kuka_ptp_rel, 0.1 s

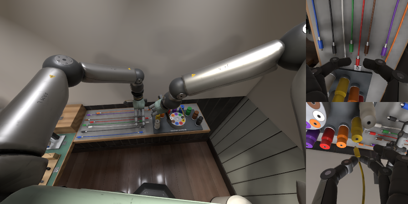R joints 117 14 -126 115 -43 -18 66, 558 7 1007, 48 23 -84, -49 87 -4, 2, tips 0 -7 144, 23 41 147, 0 13 148, -23 41 147. L joints 99 17 -122 78 -65 20 -20, 579 134 911, -10 -2 -99, 98 16 -10, 21, tips 0 20 129, 23 -102 129, 0 -18 131, -23 -103 129. Torso joints 784. Base. Camera 136 8 1511, 69 6 -72, 8 -100 0

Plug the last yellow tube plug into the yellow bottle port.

R: PTP_REL {A1 -2.78, A2 3.57, A3 1.19, A4 -1.35, A5 2.35, A6 2.65, A7 -3.09}
R: GRIP(0.0)
L: PTP_REL {A1 -0.20, A2 0.06, A3 -0.07, A4 -0.06, A5 0.18, A6 -0.13, A7 -0.07}
L: GRIP(20.7)
SET_torso({t1 2.0})
